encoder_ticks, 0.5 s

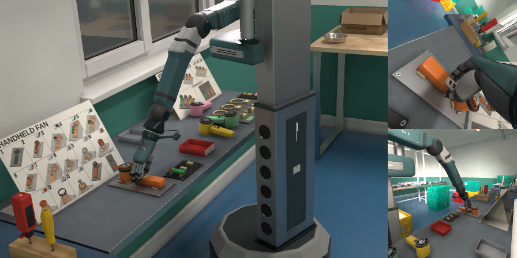R joints -95 87 59 -4 -16, 0 686 38, 16 5 -99, -29 96 0, 30, tips 10 25 124, 19 69 125, 4 70 125. Torso joints 795. Base. Camera -1510 1743 939, 70 -61 -37, -68 -73 -6
971,3038,2715,2006,1870,30,10,25,124,19,69,125,4,70,125,795,0,0,2048

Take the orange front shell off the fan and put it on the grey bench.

959,3021,2736,2002,1875,15,21,69,102,20,37,112,5,53,119,795,0,0,2047
